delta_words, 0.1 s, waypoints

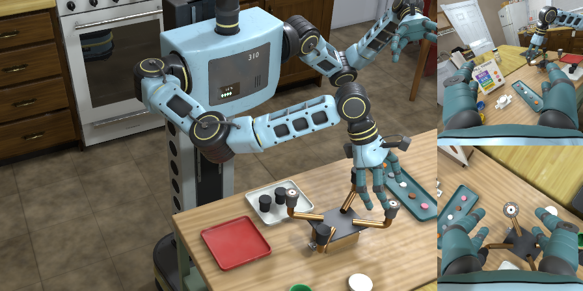R 354 799 862, 39 89 -24, -52 -1 -86, 78, tips 19 -47 131, 19 47 131, -19 47 131, -19 -47 131. L 515 656 1245, -10 8 -99, -95 29 12, 112, tips 19 66 131, 19 -66 131, -19 -66 131, -19 66 131. Base. Camera 957, 0 62 79, 100 1 0

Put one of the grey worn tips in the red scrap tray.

R right 0 open 1t500500500i500500499m500500499r500500499 L near 1 tipaway 0 B500500500
